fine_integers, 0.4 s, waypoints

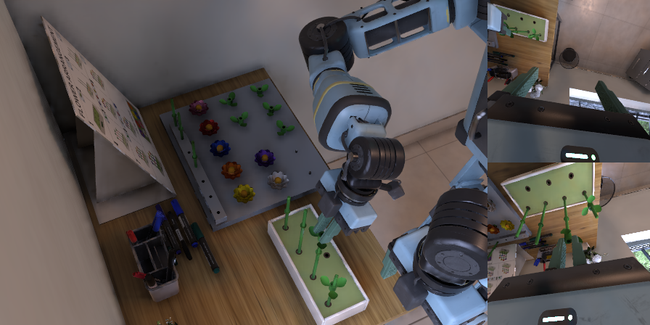R 476 -34 250, 34 0 -94, 1 100 0, 13. L 501 208 466, 0 0 -100, 0 100 0, 110. Base. Camera 812 362 1178, -24 -53 -81, -91 41 -1
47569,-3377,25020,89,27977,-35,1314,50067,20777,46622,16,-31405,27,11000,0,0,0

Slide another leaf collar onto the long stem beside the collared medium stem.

47460,-3418,20598,95,27971,-25,15,50050,20773,46625,16,-31405,27,11000,-23,-16,4
